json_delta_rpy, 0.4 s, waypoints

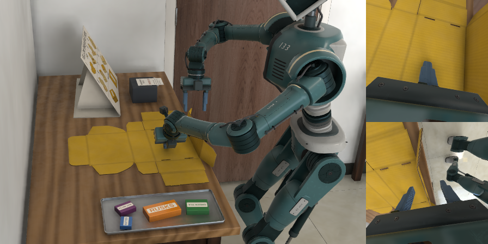R 391 -112 108, 0 22 -97, -99 -16 -4, 65. L 502 23 18, 11 -61 -79, -99 -16 -1, 0. Base. Camera 576 1699 976, -7 -89 -46, -100 6 4

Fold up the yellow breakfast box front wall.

{"right": {"position": {"x": -56.7, "y": -74.0, "z": -3.4}, "rotation": {"roll": 0.4, "pitch": -3.5, "yaw": 0.3}}, "left": {"position": {"x": -2.7, "y": 1.4, "z": -15.7}, "rotation": {"roll": 1.3, "pitch": 0.8, "yaw": -0.3}}, "base": {"forward": -0.2, "left": 0.0, "turn_left": 0.0}}
